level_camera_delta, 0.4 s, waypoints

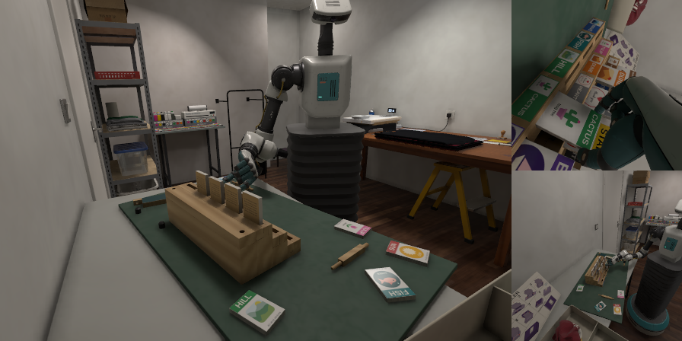R -89 273 749, -71 40 -58, 64 3 -77, 35, tips 15 11 125, 15 77 125, 6 45 63, -10 43 55, -22 42 51. Base. Camera 387, -1 29 96, 100 4 0

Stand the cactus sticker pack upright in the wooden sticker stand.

R512512509501501501485t501516499i502484497m500499501r500499500l500500500 B500500500
